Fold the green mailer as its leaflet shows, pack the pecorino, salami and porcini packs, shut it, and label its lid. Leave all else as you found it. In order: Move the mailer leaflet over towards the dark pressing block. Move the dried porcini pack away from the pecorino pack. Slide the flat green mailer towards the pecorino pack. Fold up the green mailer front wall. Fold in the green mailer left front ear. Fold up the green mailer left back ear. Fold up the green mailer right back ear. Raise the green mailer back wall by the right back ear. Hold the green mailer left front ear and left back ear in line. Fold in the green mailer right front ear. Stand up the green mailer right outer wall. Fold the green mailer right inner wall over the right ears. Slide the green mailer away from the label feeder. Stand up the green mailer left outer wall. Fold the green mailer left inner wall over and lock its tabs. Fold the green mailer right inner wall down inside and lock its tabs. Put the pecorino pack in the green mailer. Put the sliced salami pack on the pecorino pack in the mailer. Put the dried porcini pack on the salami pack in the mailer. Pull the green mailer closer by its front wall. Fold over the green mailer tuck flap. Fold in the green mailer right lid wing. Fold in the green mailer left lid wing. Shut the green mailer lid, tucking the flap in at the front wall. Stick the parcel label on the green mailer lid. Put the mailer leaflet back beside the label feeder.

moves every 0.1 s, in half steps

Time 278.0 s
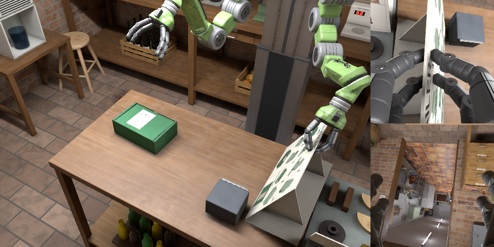C542 R459657533445562444578516440124t518430647i518570647m482570647r482430646e525682598 L599704449453577457417477550000t518503645i518489646m482493646r482507646e636677550

L462480526493500491500
L462480526494500489500i500520490r500478488
L462480526495500490500
L465482525495500492500m500521488
L465482525493502491500
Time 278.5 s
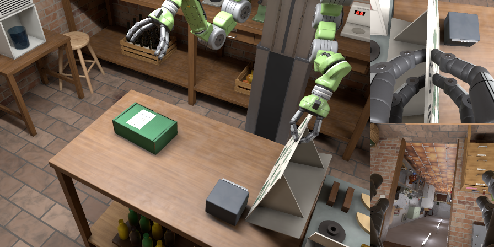C542 R459657533445562444578516440124t518430647i518570647m482570647r482430646e525682598 L589699455460578452415488551000t518503645i518490646m482493646r482506646e633677555

L468468522495502492500
L478444517498500495500
L489428511e488478482
L495422507e487482473
L499418504e483484466
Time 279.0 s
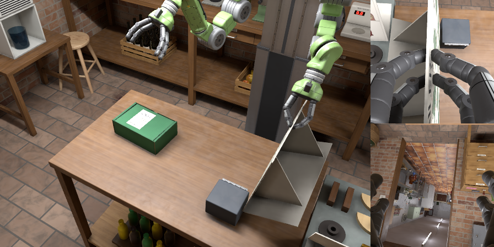C542 R459657533445562444578516440124t518430647i518570647m482570647r482430646e525682598 L583685459463579450414493551000t518503645i518490646m482493646r482506646e631673553

Re499502497 L499418504e483484461
Re501500498 L493430512500510500500e486486469
Re502500501 L487456527500526500500e495492481
L482478542500538500500e501496496
L479490550500544500500e505496504
